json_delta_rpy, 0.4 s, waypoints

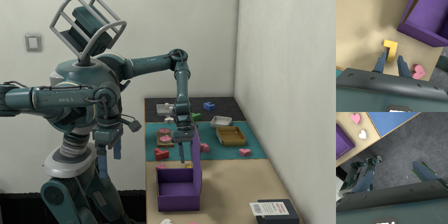R 292 -497 301, 0 0 -100, 0 -100 0, 110. L 418 70 52, 18 -36 -91, -90 -43 0, 32. Base. Camera 714 -1663 929, -20 91 -36, 98 21 0

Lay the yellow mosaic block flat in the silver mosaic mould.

{"right": {"position": {"x": 0.0, "y": 0.1, "z": 0.1}}, "left": {"position": {"x": -0.7, "y": 0.8, "z": -21.0}, "rotation": {"roll": -0.4, "pitch": -0.1, "yaw": 0.0}}, "base": {"forward": 0.2, "left": -0.3, "turn_left": 0.0}}
